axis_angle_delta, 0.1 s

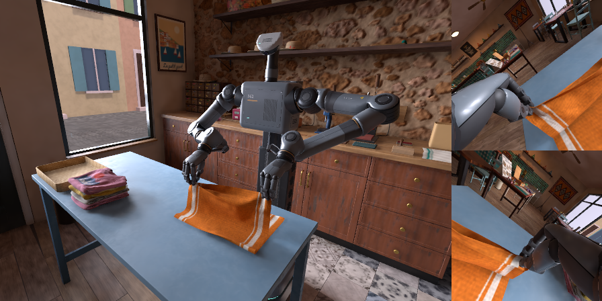R 535 -75 142, 22 2 -98, 98 1 22, 0, tips 17 36 124, 24 50 125, 6 52 126, -13 47 121. L 493 244 173, 21 -2 -98, -98 1 -21, 0, tips 15 -39 124, 24 -48 124, 6 -49 125, -13 -47 121. Base. Camera 1161 581 562, -75 -59 -30, -62 79 2

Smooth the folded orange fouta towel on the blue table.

right position: -0.2 -0.1 -0.5; thumb: 0.5 3.8 -1.9; index: -0.2 -2.3 -1.1; middle: 0.0 -1.4 -0.8; ring: -0.1 0.1 0.0
left position: -0.2 0.0 -0.5; rotation: 0.10 -0.99 -0.02 0.2; thumb: 0.7 -3.6 -1.9; index: -0.2 2.0 -1.1; middle: 0.0 1.2 -0.6; ring: 0.0 0.0 0.0
base: 0.0 0.0 0.0
